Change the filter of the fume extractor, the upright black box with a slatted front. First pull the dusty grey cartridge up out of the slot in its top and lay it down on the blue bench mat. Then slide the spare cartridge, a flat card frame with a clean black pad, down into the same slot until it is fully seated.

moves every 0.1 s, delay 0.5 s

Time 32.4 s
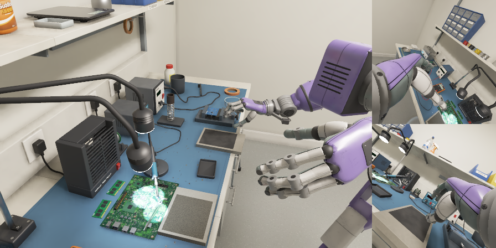C530 R550635487423563496437423496044t515517624i524577625m506575625r490540566e661584481 L536562335428546551556496583096t515512623i521394624m504394625r487393622e616573272

R511537497500505522500t500504500i500498500m500498500e468549497
R499532501500505520500t500501500i500499500m500501500e460546502
R490524503501504516500i500501500r500500501e460538503
R487516504501503511500i500501500e468528501
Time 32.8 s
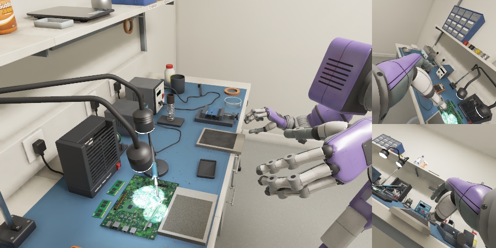C530 R567640483408538501462408499036t515521624i524572625m506572625r490540566e669593468 L536562335428546551556496583096t515512623i521394624m504394625r487393622e616573272

R490508503501502506500e481516499
hold
hold
hold
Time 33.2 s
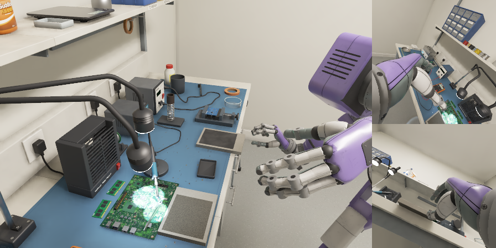C530 R571653482401508507492400501032t515523624i524570625m506571625r490540565e659612464 L536562336428546551556496583096t515512623i521394624m504394625r487393622e616573272

hold
hold
R501500501
R501500502
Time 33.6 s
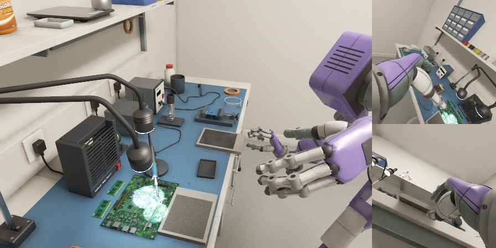C530 R568655483400500510500400499034t515523624i524571625m506572625r490540566e650620464 L536562335428546551556497583096t515512623i521394624m504394625r487393622e616573272

hold
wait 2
R493500500t500504500i500495500m500496500
R487500500
R484500500499500501500m500496500
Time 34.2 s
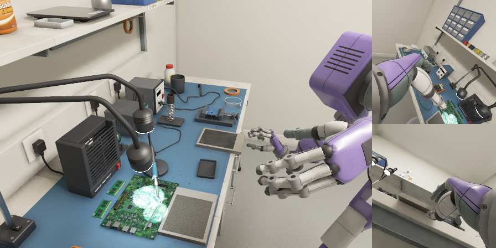C530 R568655484400500510500400499034t515523624i524571625m506572625r490540566e650620464 L536562335428546551556496583096t515512623i521394624m504394625r487393622e616573272

R485500499t500505499r500500499
R490500500t499500500
R496500500
hold
Rt500502500i500497500m500498500r500500501
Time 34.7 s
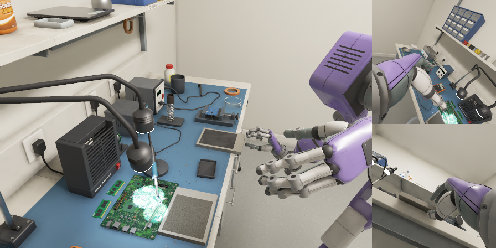C530 R566656484400500510499400499028t515525624i524568625m506569625r490540566e649620465 L536562335428546551556497583096t515512623i521394624m504394625r487393622e616573272

Rt500505500i500495500m500496500
Ri500495500m500496500
R500500500t500504500i500495500m500496500
Rt500504500i500495500m500496500
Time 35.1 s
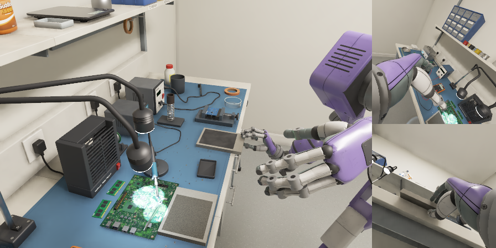C530 R561655484400500510500400500025t515527624i524567625m506567625r490540566e646622465 L536562335428546551556497583096t515512623i521394624m504394625r487393622e616573272

Rt500504500i500499500m500496500
Rt500504500m500496500
Rt500501500i500499499m501500500
Rt501506498i499493498m500497498r500500499
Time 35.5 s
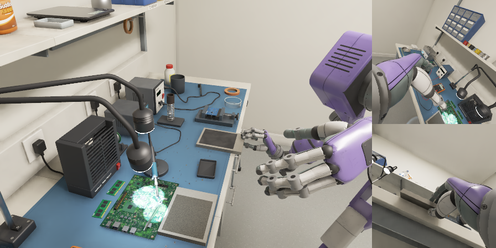C530 R561655484400500510500400500016t515531624i524562626m506563625r490540566e646622465 L536562335428546551556497583096t515512623i521394624m504394625r487393622e616573272

Rt501512495i499490497m500494497r500500497
R500499500t502517494i498489497m499492497
R500494500i498491497r500500497
R500488500r500500497
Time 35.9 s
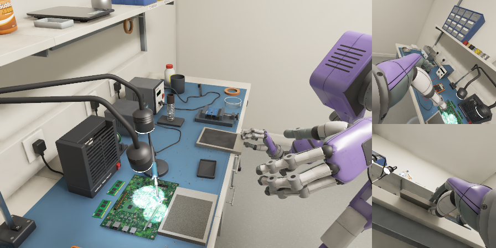C530 R561655484400500510500400500012t515534625i524561626m506560626r490540566e646622465 L536562335428546551556497583096t515512623i521394624m504394625r487393622e616573272

R500484500
R500483500r500500497
R500483500e508487509
R500485500r500501497e506487509
